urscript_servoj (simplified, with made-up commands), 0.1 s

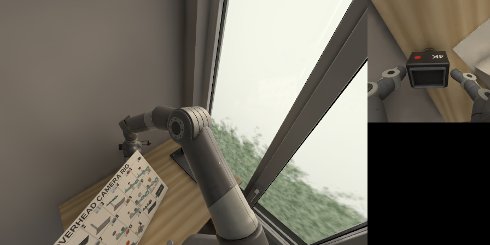R joints -28 52 26 78 -32 57 -162, 527 495 82, -3 15 -99, -94 -35 -3, 84, tips 0 -54 176, 30 125 157, 0 52 178, -30 125 157. Torso joints 732. Base. Camera 25 163 830, 76 5 -65, 7 -100 0
servoj([-0.4815, 0.9063, 0.4480, 1.3616, -0.5530, 1.0007, -2.8282])
rq_move(115)
set_thumb([0.000, -0.054, 0.176])
set_index([0.030, 0.125, 0.157])
set_middle([0.000, 0.052, 0.178])
set_ring([-0.030, 0.125, 0.157])
set_torso([0.732])
set_base([0.000, 0.000, 0.0000])

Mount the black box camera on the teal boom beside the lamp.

servoj([-0.4800, 0.9061, 0.4480, 1.3688, -0.5522, 0.9915, -2.8239])
rq_move(114)
set_index([0.030, 0.124, 0.157])
